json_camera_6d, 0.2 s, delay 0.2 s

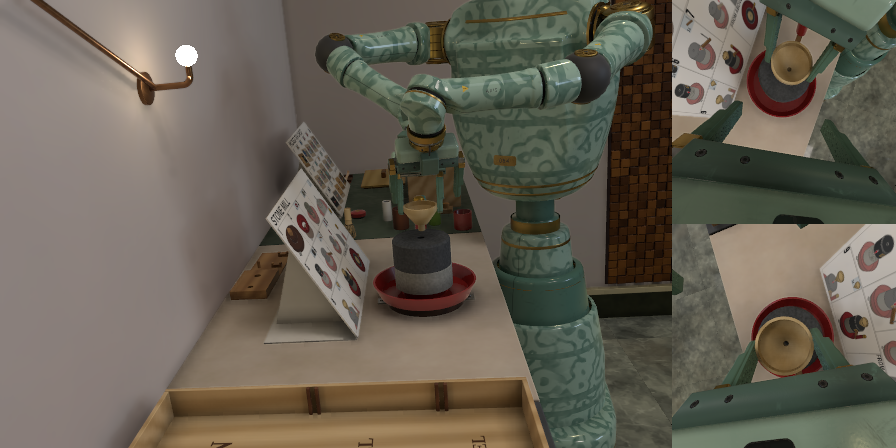R 178 -34 1360, 2 99 -14, -98 5 20, 71. L 175 -61 1253, 9 74 66, 99 -11 -1, 110. Base. Camera 603, -10 -95 -30
{"right": {"position": [0.178, -0.034, 1.360], "rotation": [-0.207, -0.129, -0.970, -0.978, 0.047, 0.202], "gripper": 0.071}, "left": {"position": [0.175, -0.061, 1.253], "rotation": [-0.065, -0.661, 0.748, 0.994, -0.110, -0.010], "gripper": 0.110}, "base": [0.000, 0.000, 0.000]}

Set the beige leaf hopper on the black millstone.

{"right": {"position": [0.176, -0.026, 1.362], "rotation": [-0.207, -0.129, -0.970, -0.978, 0.047, 0.202], "gripper": 0.065}, "left": {"position": [0.175, -0.061, 1.253], "rotation": [-0.065, -0.661, 0.748, 0.994, -0.110, -0.010], "gripper": 0.110}, "base": [0.000, 0.000, 0.000]}
